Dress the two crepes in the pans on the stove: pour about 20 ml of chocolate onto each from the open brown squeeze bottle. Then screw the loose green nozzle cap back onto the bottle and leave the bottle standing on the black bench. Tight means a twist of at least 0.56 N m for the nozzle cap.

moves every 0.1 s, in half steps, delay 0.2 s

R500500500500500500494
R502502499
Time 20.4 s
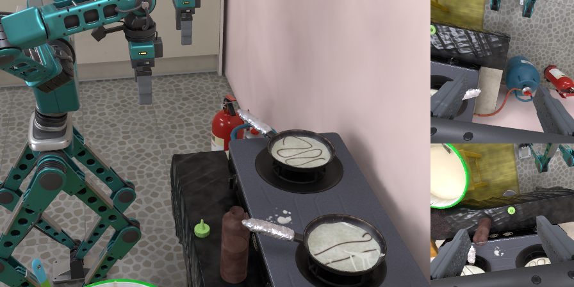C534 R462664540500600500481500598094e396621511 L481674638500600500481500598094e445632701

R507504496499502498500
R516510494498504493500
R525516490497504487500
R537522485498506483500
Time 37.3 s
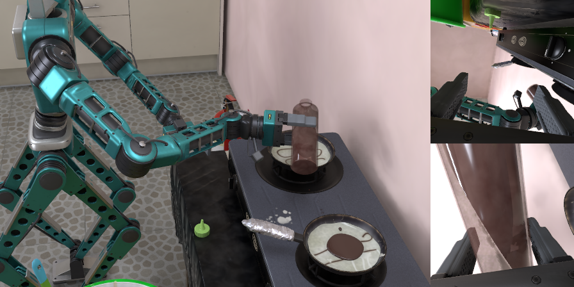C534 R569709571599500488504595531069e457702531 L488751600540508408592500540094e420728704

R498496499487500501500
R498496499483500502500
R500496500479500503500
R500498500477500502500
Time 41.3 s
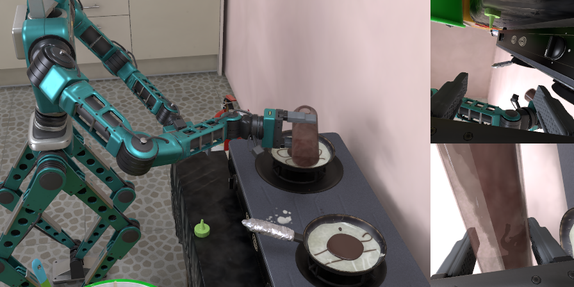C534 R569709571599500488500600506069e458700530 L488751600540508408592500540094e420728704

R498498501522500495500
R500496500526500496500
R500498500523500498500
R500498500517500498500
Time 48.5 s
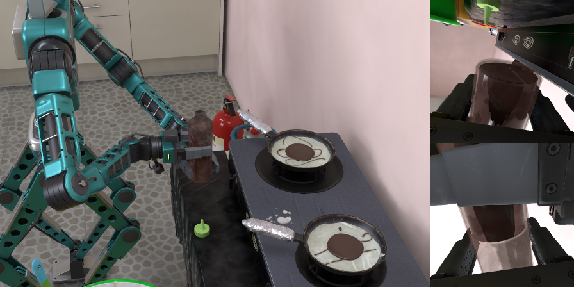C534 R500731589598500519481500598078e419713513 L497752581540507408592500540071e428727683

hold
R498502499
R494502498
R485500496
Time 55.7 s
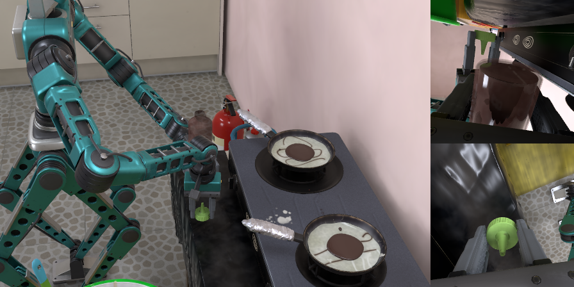C534 R496764554500600500400500496041e438695510 L497751581540507408592500540071e428727683

R500428508500466500500
R499428510499464502500
R498430516499464502500
R499430520500466500500
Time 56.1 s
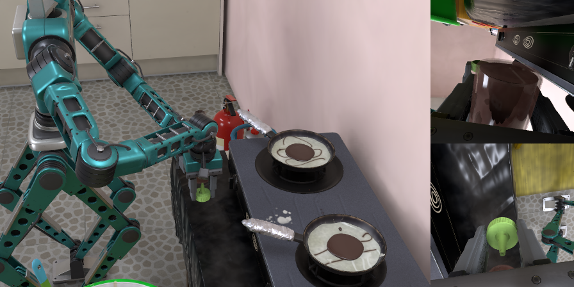C534 R496746556500600500406500466041e439690508 L497751581540507408592500540071e428727683

R498432522500466500500
R498432524500466500500
R500432525500464500500
R500430525500464500500
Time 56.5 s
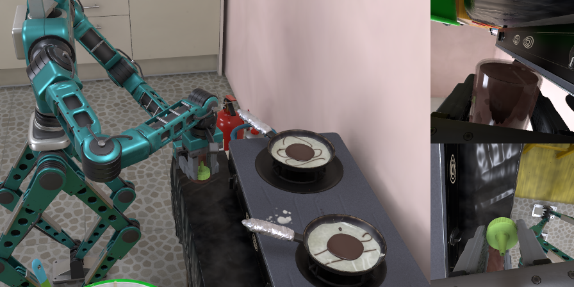C534 R496733560500600500416500446041e443687510 L497751581540507408592500540071e428727683

R498432524500466500500e526484513
R497432526500466500500e529472514
R497432526500466500500e528464511
R499434527500466500500e526460511
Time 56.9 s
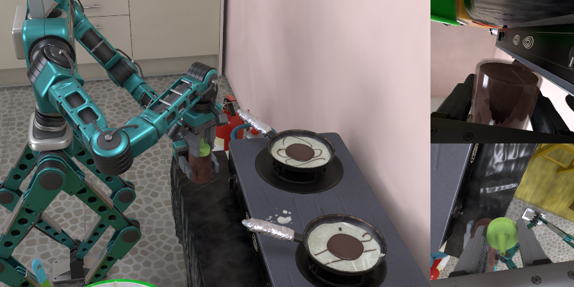C534 R495717566500600500434500425041e449684513 L497751581540507408592500540071e428727683

R498444532500464500500e527462515
R498454541500464500500e530462520
R498468549500466500500e529464522 L500498500
R498482555500468500500e530468526
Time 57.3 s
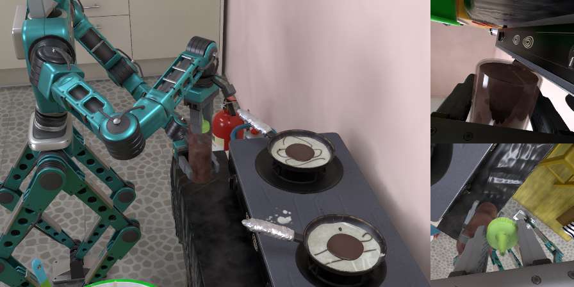C534 R495705573500600500456500410041e455675516 L497751581540507408592500540071e428727683

R496494555502470501500e529472530
R497500551502476501500e525476525
R498504539500484500500e517480521 Le498500499
R497502526500488500500e513486514
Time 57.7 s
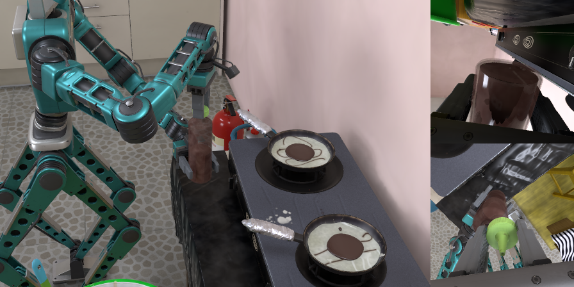C534 R494703586500600500479500402041e461669522 L497751581540507408592500540071e428727684

R498502514e506494508
Re501498502
hold
hold
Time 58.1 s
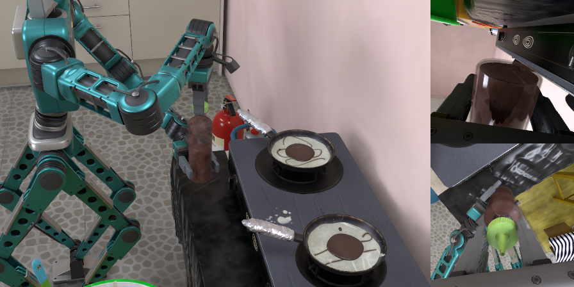C534 R494703588500600500483500402041e463667524 L497751581540507408592500540071e427727683

hold
hold
R500504500
R500510500
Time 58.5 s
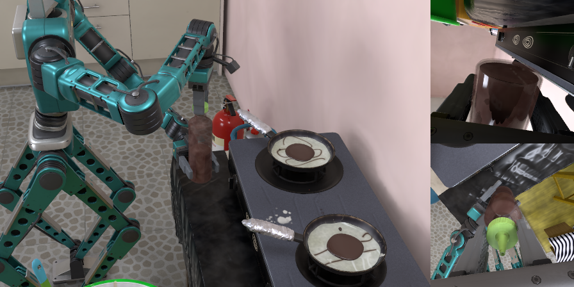C534 R494703588500600500482500402041e463667524 L497751581540507408592500540071e427727683

R500516500
R500518500
R500516500
R500516500
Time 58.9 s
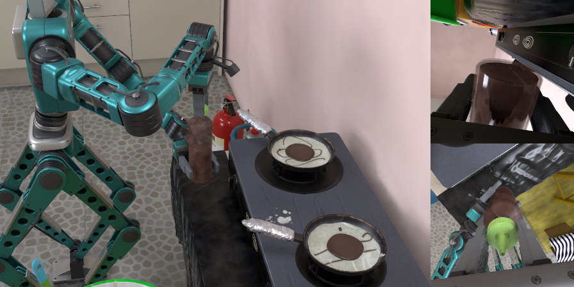C534 R494707588500600500482500402041e462668524 L497751581540507408592500540071e427727683

R500512500
R499508502
R500506500
hold
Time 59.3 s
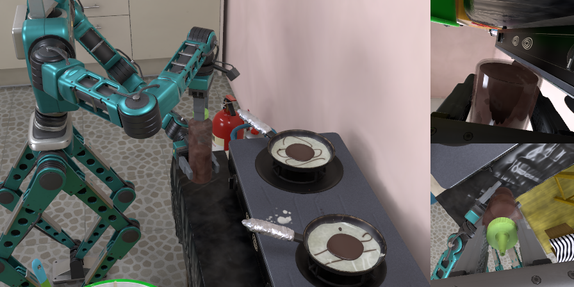C534 R494709588500600500482500402041e462669524 L497752581540507409592500540071e427727683

hold
R498506499500524500500
R498506499500554500500
R498506499500578500500
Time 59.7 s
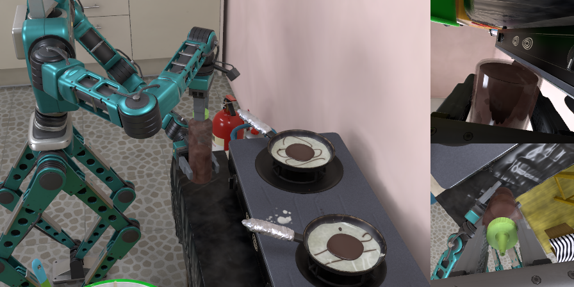C534 R494708588500600500476500403041e462669524 L497752581540507408592500540071e427727683

R500506500500594500500
R500508500500602500500e499498498 L500494500
R498508501500604500500e499496498
R498506499500602500500e499498498
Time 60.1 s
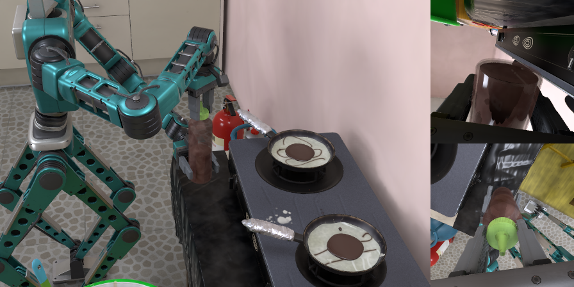C534 R494708588500600500421500438041e462669524 L497752581540507408592500540071e427727683

R498506499500602500500
R500506500500604500500
R499506502500604500500
R499506502500604500500
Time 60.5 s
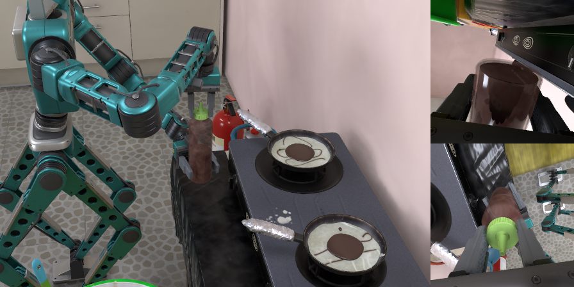C534 R494708588500600500400500510041e462668524 L497751581540507408592501540071e428727683

R500506500501604498500
R500506500501604498500e497494495
R500506500502604501500
R500506500500602500500
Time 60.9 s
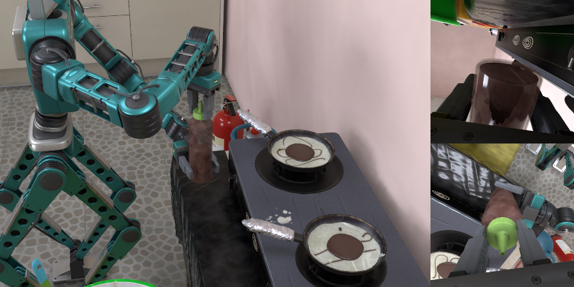C534 R494708588500600500435500576041e462668524 L497751581540507408592501540071e428727683

R500506500501602498500
R499504502501604498500 L500496500501500498500
R500504500500604500500
R502504501500604500500
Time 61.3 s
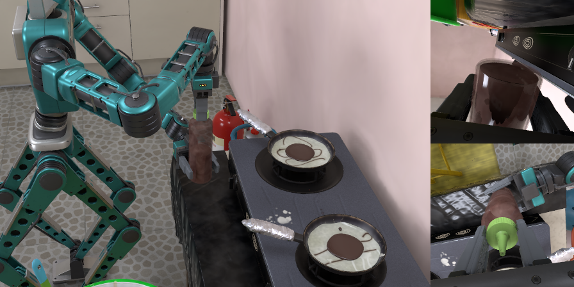C534 R494708588500600500506500600041e462668523 L497751581539507408592501540071e428727683

R500504500500604500500e499496498
R500504500501604498500
R500504500501602498500
R500504500502602501500
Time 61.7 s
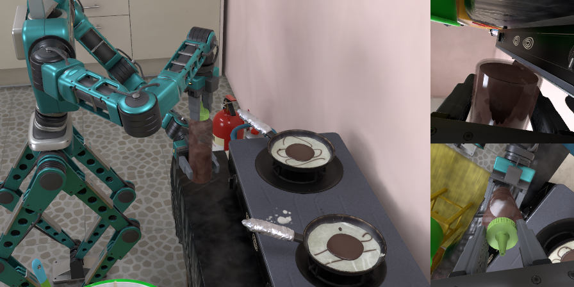C534 R494709588500600500580500560041e462668523 L497751581539507408592500540071e428726683

R500502500500602500500
R499502502500588500500e501494498
R499502502500566500500 L499496502
R500502500500538500500
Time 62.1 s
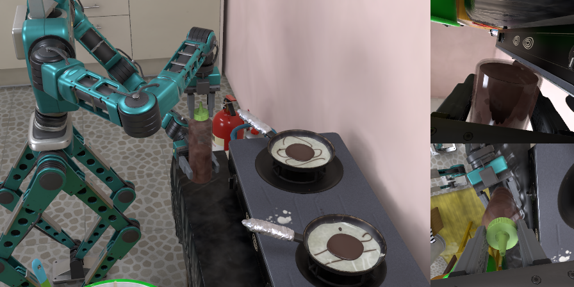C534 R494709588500600500600500502041e462667523 L497751581539507408592500539071e428727683

hold
hold
R500502500500502500513
hold
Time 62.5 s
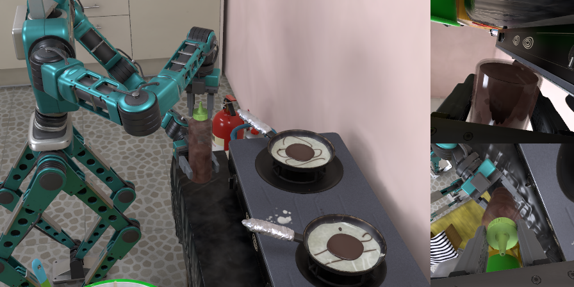C534 R494709588500600500599500486041e462667523 L497751581539507408592500540071e428727684

hold
hold
hold
hold
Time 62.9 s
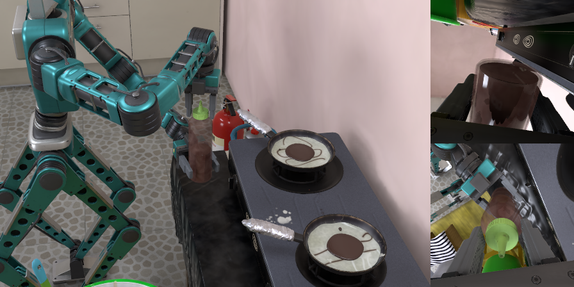C534 R494709588500600500599500485054e462667523 L497751581540507408592500540071e428727684

hold
hold
R500498500500494500500
R500498500500474500500
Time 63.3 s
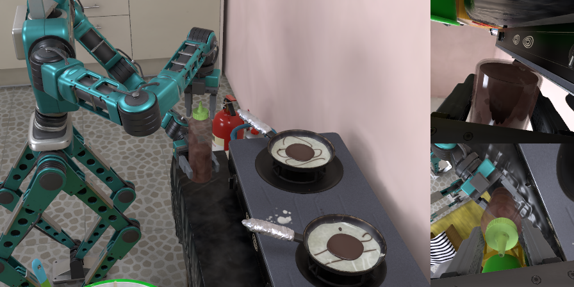C534 R494709588500600500599500485054e462667523 L497751581540507408592500540071e428727684

R500498500500448500500
R500500500500422500500
R500500500500404500500
R500500500501398498500
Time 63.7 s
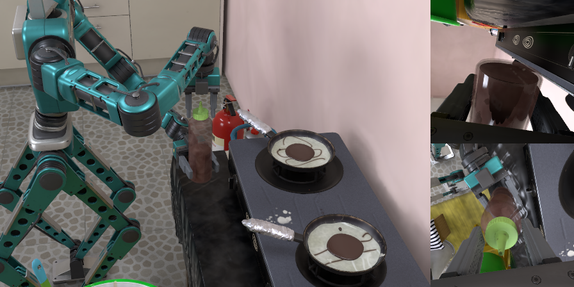C534 R494709588500600500598500522054e462668524 L497751581540507408592500540071e428727684

R500500500501396498500e499496498
R498500499500396500500
R498498501500396500500
R500500500500394500500
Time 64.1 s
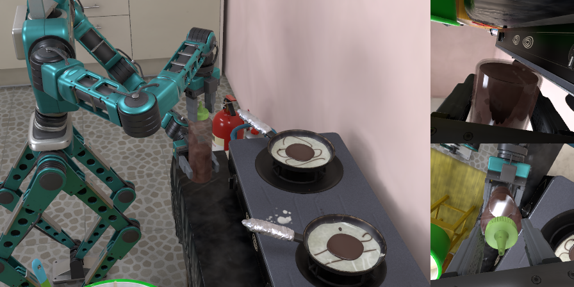C534 R494709588500600500546500589054e462668523 L497751581540507408592500540071e428727684

R500500500500394500500
R500500500498396499500
R500500500498396499500e502494501
R499500502500396500500
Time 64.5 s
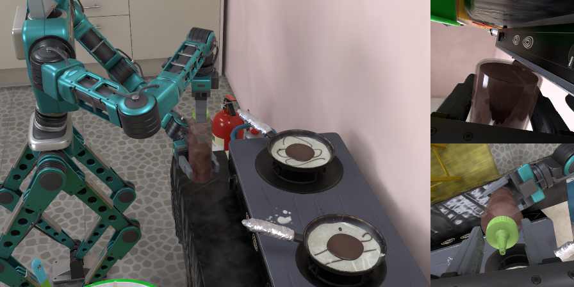C534 R494709588500600500478500598054e462669523 L497751581540507408592500540071e428727684

R500498500500396500500
R500498500500396500500
R500500500500396500500
R498500499500396500500
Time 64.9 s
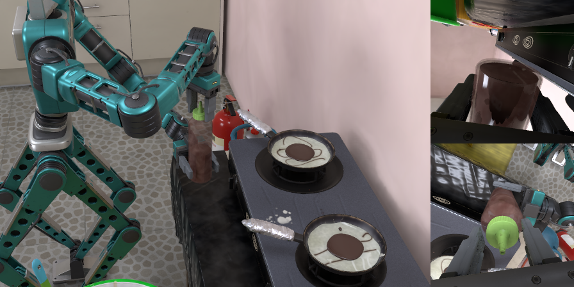C534 R494709588500600500416500554054e462669524 L497751581540507408592500540071e428727684

R498500499498396499500e500496500
R500500500499394498500
R500500500500394500500
R500500500500396500500
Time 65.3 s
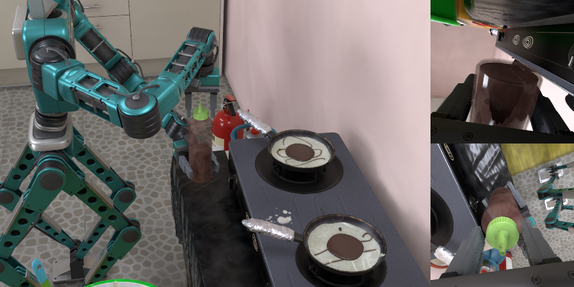C534 R494709588500600500403500478054e462669524 L497751581540507408592500540071e428726683

R500500500500396500500
R498500499500396500500e500496500
R500500500500396500500
R500498500500396500500
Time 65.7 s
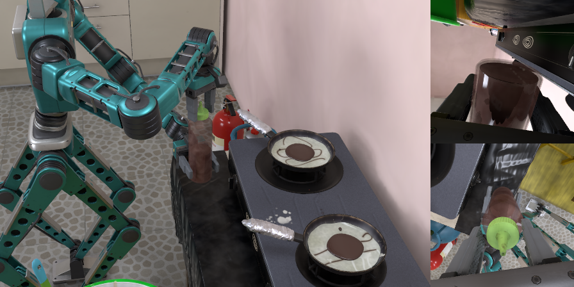C534 R494709588500600500456500410054e462669524 L497751581540507408592500540071e428727683

R500500500500398500500
R500500500501414498500
R500500500501434498500
R498500499500462500500
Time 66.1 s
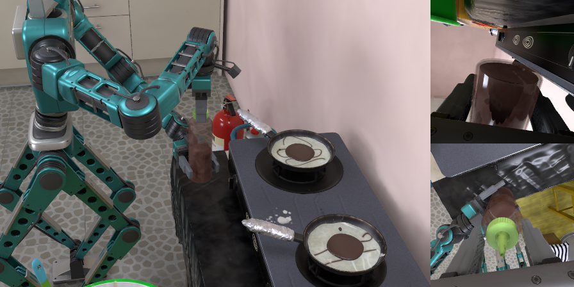C534 R494709588500600500517500401054e462670524 L497751581540507408592500540071e428727683

hold
hold
R499500502500500500460
R500500500500500500460
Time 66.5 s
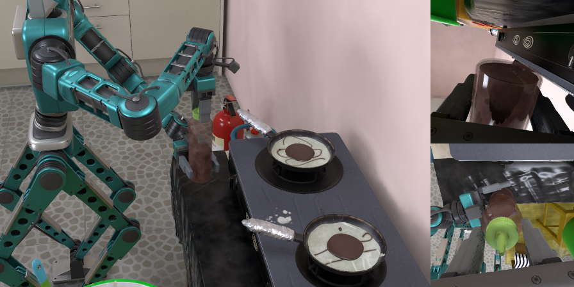C534 R494709588500600500534500406054e462670524 L497751581540507408592500540071e428727683

R500500500500500500460
R500498500500500500460
R500498500500500500460
R500500500500500500490
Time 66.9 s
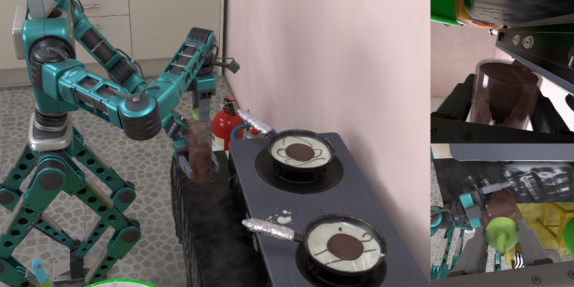C534 R494709588500600500534500406041e462670524 L497751581540507408592500540071e428727683

R500500500500506500490
R500500500500528500490e500494500
R500500500500554500500
R500500500500582500500
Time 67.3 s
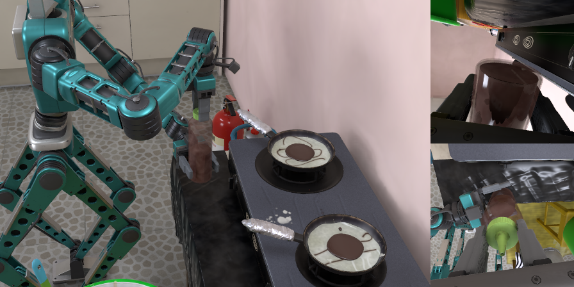C534 R494709588500600500525500403041e462669524 L497751581539507408592500540071e428727683

R500500500500600500500
R499500502500606500500
R499500502500608500500e501492498
R500500500500610500500
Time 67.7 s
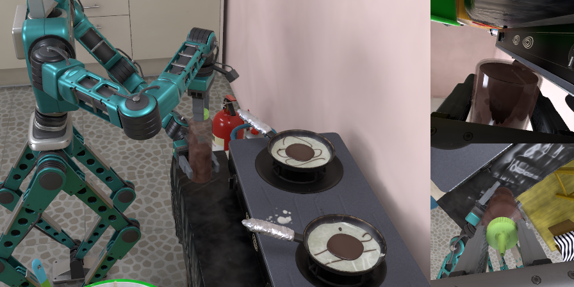C534 R494709588500600500457500410041e462670524 L497751581539507408592500540071e428726683

R500498500500610500500
R500498500500610500500
R500500500500610500500
R500500500500608500500
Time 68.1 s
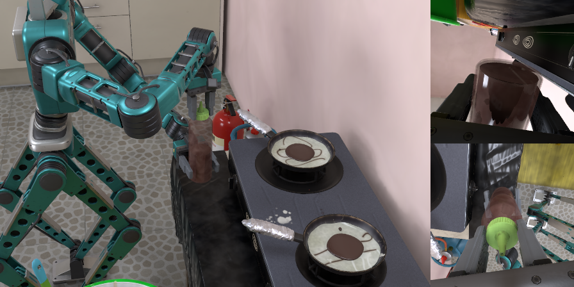C534 R494709588500600500405500470041e462669524 L497751581539507408592500540071e428727684

R500500500500608500500e499492498
R499500502500610500500
R500500500501610498500
R500500500501608498500
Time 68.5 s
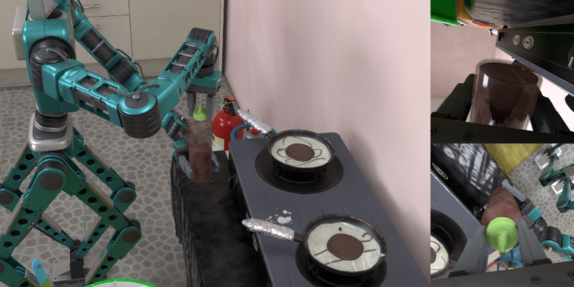C534 R494709588500600500419500558041e462668524 L497751581539507408592501540071e428727684

R500500500502608501500
R500500500500610500500
R499500502500610500500
R499500502501610498500e499494498
